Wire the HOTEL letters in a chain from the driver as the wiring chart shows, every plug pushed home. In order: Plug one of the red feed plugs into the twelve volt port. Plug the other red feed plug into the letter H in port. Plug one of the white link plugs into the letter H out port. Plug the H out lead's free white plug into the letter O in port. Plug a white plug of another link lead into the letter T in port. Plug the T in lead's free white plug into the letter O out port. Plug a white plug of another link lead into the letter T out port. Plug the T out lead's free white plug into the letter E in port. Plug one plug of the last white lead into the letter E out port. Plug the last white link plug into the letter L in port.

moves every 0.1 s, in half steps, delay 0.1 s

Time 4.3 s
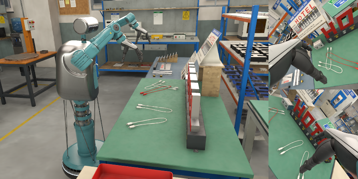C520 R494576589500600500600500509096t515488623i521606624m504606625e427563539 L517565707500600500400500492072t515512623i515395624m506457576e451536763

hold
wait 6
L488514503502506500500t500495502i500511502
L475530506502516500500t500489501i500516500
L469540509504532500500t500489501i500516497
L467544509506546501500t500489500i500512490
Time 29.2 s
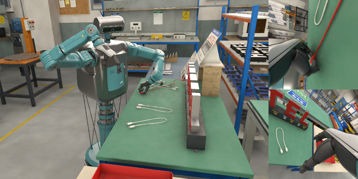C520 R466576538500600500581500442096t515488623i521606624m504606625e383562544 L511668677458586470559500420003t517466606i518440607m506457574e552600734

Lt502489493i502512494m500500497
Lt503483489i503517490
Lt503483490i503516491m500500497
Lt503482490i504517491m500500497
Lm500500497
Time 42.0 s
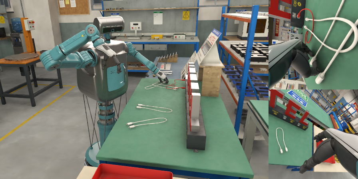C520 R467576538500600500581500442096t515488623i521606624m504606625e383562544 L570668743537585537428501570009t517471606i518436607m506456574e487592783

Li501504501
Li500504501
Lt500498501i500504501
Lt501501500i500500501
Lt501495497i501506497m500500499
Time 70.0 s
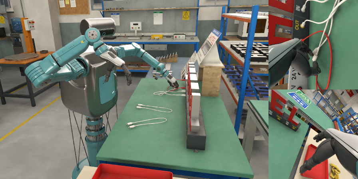C520 R479576486500600500591500459096t515488623i521606624m504606625e396562475 L587666702541586531439500580012t518472606i518434607m506456574e499581723

L491514511
L486514519i500500501
L484516523502500502500
L488518517i500501501
L491524509t500497500i500502501
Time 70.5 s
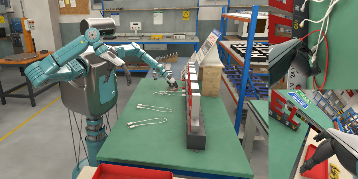C520 R479576486500600500591500460096t515488623i521606624m504606625e396562475 L586666704542586530439502579012t518472606i517433607m506456574e497581724

L493524507t500495500i501505500
hold
hold
Li501505500
Lt500499500i501504500
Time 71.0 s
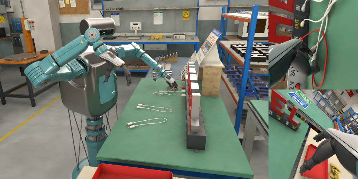C520 R479576486500600500591500460096t515488623i521606624m504606625e396562475 L585667705543585529439504579006t518467606i518436607m506456574e497582724

Lt500499500i500498501
Lt501500500i500501500
Lt501492496i501508496m500500497
Lt503486492i503515492
Lt503484491i503516492m501500497
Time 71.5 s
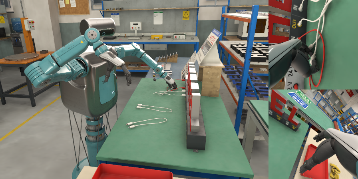C520 R479576486500600500591500459096t515488623i521606624m504606625e396562475 L584669705541586531439501579003t517466605i518440606m506456574e498582723

Lt503483491i503517492m501500497
Lt503482491m500500497
L500508504t503482490i503517491m500500497
Lt503481489m500500497
hold
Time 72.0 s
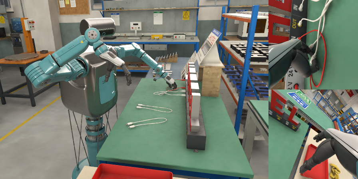C520 R479576486500600500591500459096t515488623i521606624m504606625e396562475 L585668705541586531439501579002t518466606i519441606m506456569e498582723

Lm500500497
L496500502
L488484497502502502500m500500497
L482464480500508500500
L472448455500514500500t502486492i502514493m500499498
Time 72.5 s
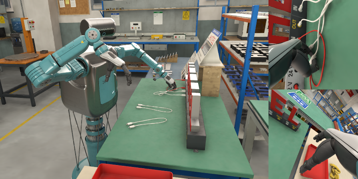C520 R479576486500600500591500460096t515488623i521606624m504606625e396562475 L584668705541586531440500580001t518465606i519442607m507456565e496582724

L466452433500518502500t501490494i501510495m500499498
L467462421498520502500t501491495i501509495
L470474415498520502500t502489494i501511494
L470480411498520504500t502489494i502510494
L470486409500520504500t501493496i501507496
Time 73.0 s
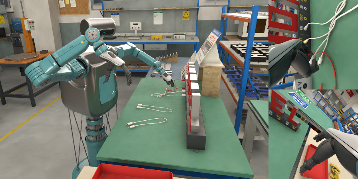C520 R479576486500600500591500459096t515488623i521606624m504606625e396562475 L576657688544586524453500588002t518465605i519442607m507455562e489581728

L470488409500520502500
L472492409498520502500m500500501
L472494409498520504500
L474496407498520504500
L474498407500520502500
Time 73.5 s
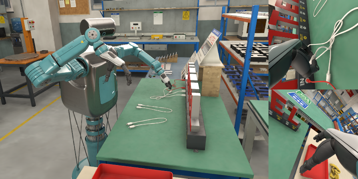C520 R479576486500600500591500459096t515488623i521606624m504606625e396562475 L568654664546588515469500595002t518465605i518442607m507455562e494580725

L474500407500520502500
L474500407500520504500
L474500407500520504500
L474500409500520502500e556494457
L474502409498520502500e557494451
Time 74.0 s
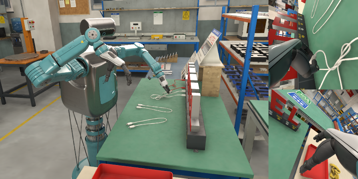C520 R479576486500600500591500459096t515488623i521606624m504606625e396562475 L562653639545589507487499599002t517465605i518442607m507455563e507580717

L476502407498520502500e555502447
L476506407500520504500e556504441
L478506408500520504500
L478504408500520502500
L476506407500520502500
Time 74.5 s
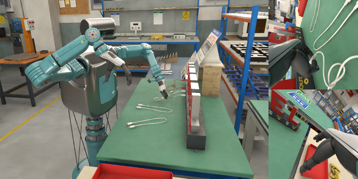C520 R479576486500600500591500459096t515488623i521606624m504606625e397562475 L556655615544590498505499600002t517465605i518442607m507455563e522580703

L478506414500520502500
L481506422500516502500
L486504434500512502500t502491496i502508496
L489504447t502489495i502510495
L491502465t502487493i502512493
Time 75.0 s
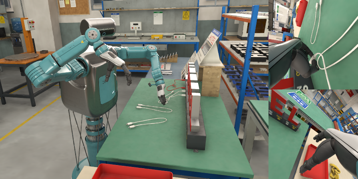C520 R479576486500600500591500459096t515488623i521606624m504606625e397562475 L550656593541591492521499598002t517465605i519442607m507455563e532582685

L495502484t503485492i502513492
Lt503484491i503515491
Lt504482490i504516489
Lt504484491i503515490
Lt504488494i502511493m500499499
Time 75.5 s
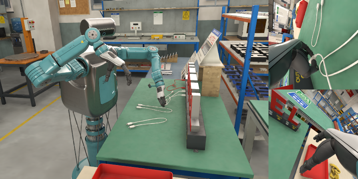C520 R479576486500600500591500460096t515488623i521606624m504606625e396562475 L549657588541591492521499598001t516465605i519442607m507455563e533583681

Lt503492497i502508496m500499498
Lt503493497i501507496m500500499
hold
Lm500501501
hold
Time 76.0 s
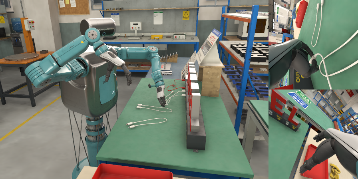C520 R479576486500600500591500459096t515488623i521606624m504606625e396562475 L549657588541591492521499598002t517465605i519442607m507455561e533583681

hold
hold
hold
hold
L521500510
L544502520
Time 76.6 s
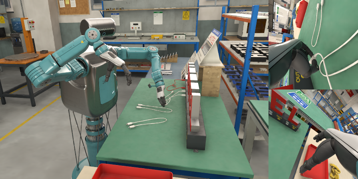C520 R479576486500600500591500459096t515488623i521606624m504606625e396562475 L550657588541591492521499598002t518465605i519442607m507455562e533583681

L566506528e502462496
L578506529500502502500e505456484
L586506528e505482486
L586508524500502500500e500522500
L573512517t501491496e500542498
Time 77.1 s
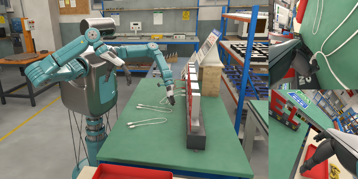C520 R479576486500600500591500459096t515488623i521606624m504606625e396562475 L568658595540591491522500598002t519465605i518442607m507455562e534576680

L557512509500502500500t501489495i502510494e501540492
L536510501t501487494i502512493e501528490
Lt502486493i503513492e501512494
Li503512492
Lt501491496i502509495m500499499
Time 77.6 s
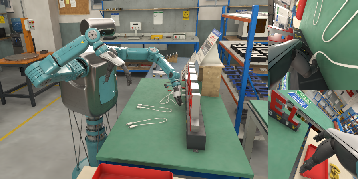C520 R479576486500600500591500460096t515488623i521606624m504606625e396562475 L579660597540591491523500597001t519465605i518442607m507455562e534584679

Lt500493497i501507496m500499500
hold
Lm500500501
hold
hold
L504502500501508506500
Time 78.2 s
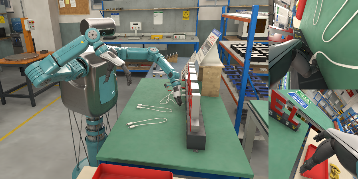C520 R479576486500600500591500459096t515488623i521606624m504606625e396562475 L579660597540591491523500597002t518465606i518442607m507454562e534584679

L508502499501514510500
L510502497
L512500495500504502500
L512500497
L512500497
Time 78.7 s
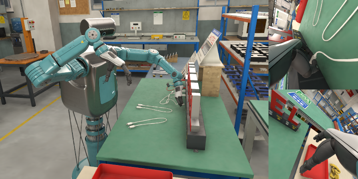C520 R479576486500600500591500459096t515488623i521606624m504606625e396562475 L581661596535593489530500596002t518465606i518442607m507454563e534588676

L510500497
L510500499
Lt501491496i502509495
Lt501489495i502511494
Lt501487493i503513492
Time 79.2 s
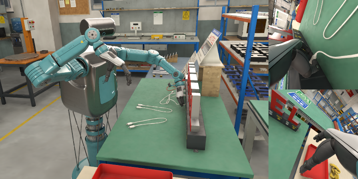C520 R479576486500600500591500459096t515488623i521606624m504606625e396562475 L582661596535593489530500595002t519465605i519442607m507454563e534589675

Lt501485492i503514491
Lt501483491i503516490
Lt502482490i504517489
L506498501t501481490i503518489
L508498499
L512498499
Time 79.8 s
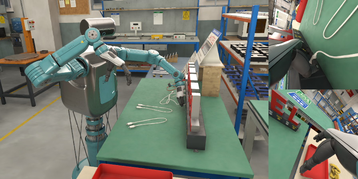C520 R479576486500600500591500460096t515488623i521606624m504606625e396562475 L583661596535593489530500595001t519465605i519442607m507454563e534589675

L514496499
L514496499
L516496499
L518496500
L520496498
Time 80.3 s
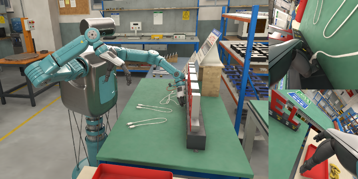C520 R479576486500600500591500460096t515488623i521606624m504606625e396562475 L583661596535593489530500595001t519464605i519442607m507454563e534590674

L520496498
L516498499
hold
hold
hold
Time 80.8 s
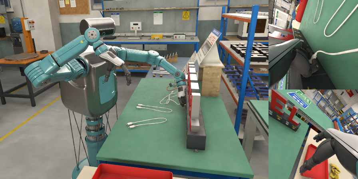C520 R479576486500600500591500459096t515488623i521606624m504606625e396562475 L585661596535593489530500595001t519464605i519442607m507454563e534590673

L508498501t500491496i501510495
L504500500t499500500i500501500
L502500500t500501500i500499500
Lt500502500i500499500
Lt500502500i500498500
Lt500503501
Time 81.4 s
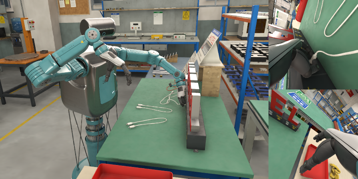C520 R479576486500600500591500459096t515488623i521606624m504606625e396562475 L585660596535593489530500596004t519466606i519440608m507454563e534590674

Lt499506502i499495500m500501504
Lt499504501i499494500m500501506
Li499496500m500500506
Li499499500m500500506
L495492508500498500500m500501505
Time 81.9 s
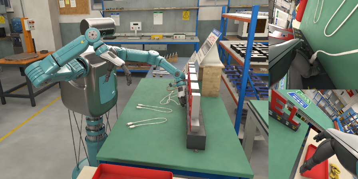C520 R479576486500600500591500459096t515488623i521606624m504606625e396562475 L585661596535593489530500596012t518471607i518434608m507455568e534590674

L484478519500492498500t499500500m500501504
L478468542500480496500m500501503e491446557
L476466568500464496500
L480474585500456496500
L483480583498456496500e468448569
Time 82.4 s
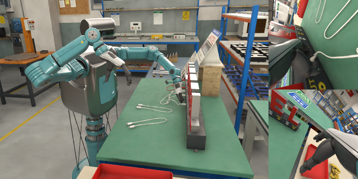C520 R479576486500600500591500460096t515488623i521606624m504606625e397562475 L581655605539592495515499599011t517471607i517434608m507457574e532580684

L485488579498458498500e464490569
L488492585500456498500
L493494596501452494500
L497494600503448492500
L497496602503448494500
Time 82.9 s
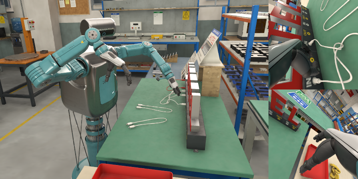C520 R479576486500600500591500460096t515488623i521606624m504606625e397562475 L578652628541590510476500597011t517471607i518434608m507457574e521577703

L499500602503448494500
L499504602505448494500
L499506602505448494500
L499508602504448496500
L499510596504450496500
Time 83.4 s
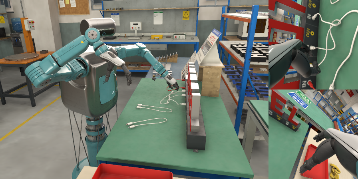C520 R479576486500600500591500460096t515488623i521606624m504606625e396562475 L577652656536588531434500575011t517471607i518434608m507457574e509581716

L500512584504456496500
L500516566504470498500
L501520550504484500500
L501514528502494500500
L499506510
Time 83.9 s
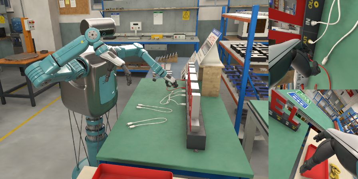C520 R479576486500600500591500459096t515488623i521606624m504606625e397562475 L576655676525586544413500550011t517471607i518434608m507457574e503581720

L500502502
hold
L500500500
L500506500
L500522500500498500500
L500538498
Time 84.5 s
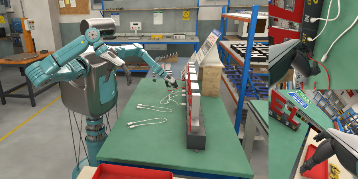C520 R479576486500600500591500460096t515488623i521606624m504606625e397562475 L576656678525586545413500550011t517471607i518434608m507457574e503581720

L500544498e522506484
L498540500e517502487
L496526502500498498500
L494518503
L494514503500500500500
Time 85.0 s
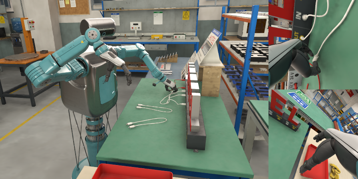C520 R479576486500600500591500459096t515488623i521606624m504606625e396562475 L576666678525586545412500548011t517471607i518434608m507457574e507583717

L494512503
L496514504
L498512502
L498510502
Lt501499500i500501500
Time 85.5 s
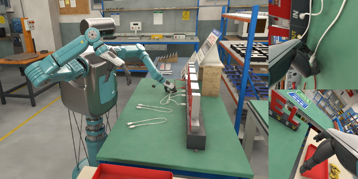C520 R479576486500600500591500459096t515488623i521606624m504606625e396562475 L575668679525586545412500548011t517471606i517434607m507457574e507583717

Lt501496500i501505500
hold
hold
Lt501498500i500504501
Li500504501
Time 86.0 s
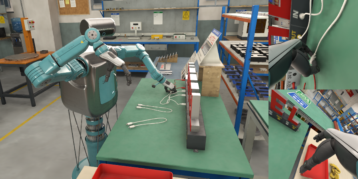C520 R479576486500600500591500459096t515488623i521606624m504606625e396562475 L575668678525586545412501548005t517468606i518438607m507457574e507583717

Lt500498500
Lt501500501i500499501
Lt501496498i501504498m500500499
Lt502489494i502511494m500500497
Lt503482490i504517490
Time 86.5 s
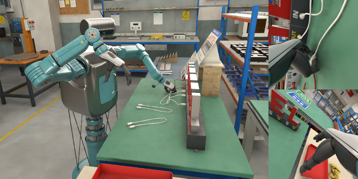C520 R479576486500600500591500459096t515488623i521606624m504606625e396562475 L575669678525586545412501548002t517466605i518440606m507457574e507583717

Lt503483491m500500497
Li504517491m500500497
L498508502t503482490m500500497
Li504518490m500500497
hold
L494500499500502502500m500500497
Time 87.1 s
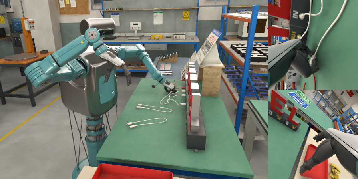C520 R479576486500600500591500460096t515488623i521606624m504606625e396562475 L575668678525586545412501548002t517465605i518441607m507457568e507583717

L487480493500508502500
L480456478500520502500m500500497
L474436455498538502500t502484491i503514491m500500497
L470434435496552502500t501488493i502511494
L475444419496556504500t501491495i502509495m500499498
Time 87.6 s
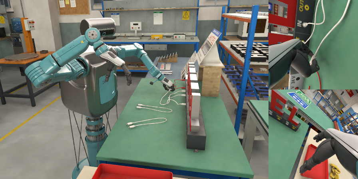C520 R479576486500600500591500460096t515488623i521606624m504606625e396562475 L571661673530586540421500561001t518465606i518442607m507457564e502582721

L480458408497558506500t500488494i502511494
L489472399497558506500t501486492i503513492m500498499
L497484395498558504500t501484491i503514491m500499500
L505496396498556504500t502483489i504516489
L515508401497556506500t502482489i504517489e569486446
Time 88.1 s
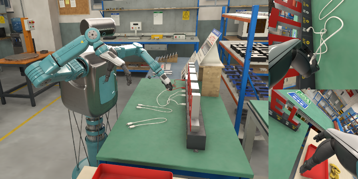C520 R479576486500600500591500459096t515488623i521606624m504606625e396562475 L567651648542589519461499592002t518465606i518442607m507455562e504580719

L524518410499552506500e574486432
L535522423500548504500e566498432
L540530437500544504500e554520437
L547532450500542504500e544538440
L544532462500534504500e535542443
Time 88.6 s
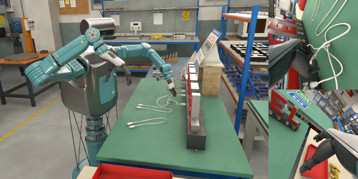C520 R479576486500600500591500459096t515488623i521606624m504606625e397562475 L575655626542591499506499600002t518465606i518442607m507455562e521580703

L539528473498522502500
L527518486498512500500
L512510495
Lt501484490i503515490
Lt500488493i502512493m500500499
